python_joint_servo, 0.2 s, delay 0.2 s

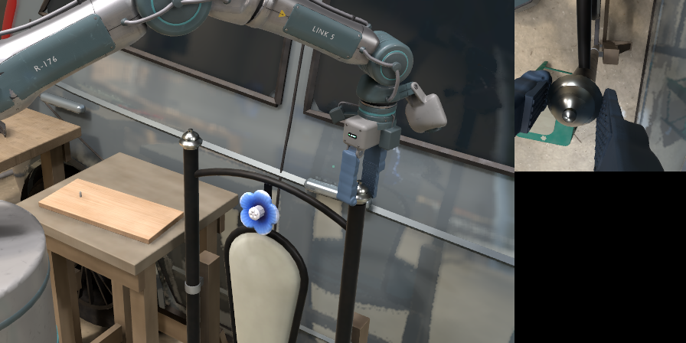R joints 62 58 58 0 65 64, 367 -636 996, 0 1 -100, 80 -60 -1, 46. Torso joints 261. Base. Camera -802 -616 1623, 88 14 -46, 17 -99 3
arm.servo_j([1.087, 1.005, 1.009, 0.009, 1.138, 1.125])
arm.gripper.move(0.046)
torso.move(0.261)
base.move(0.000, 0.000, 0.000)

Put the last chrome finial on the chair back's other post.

arm.servo_j([1.112, 1.008, 1.009, -0.001, 1.132, 2.006])
arm.gripper.move(0.036)
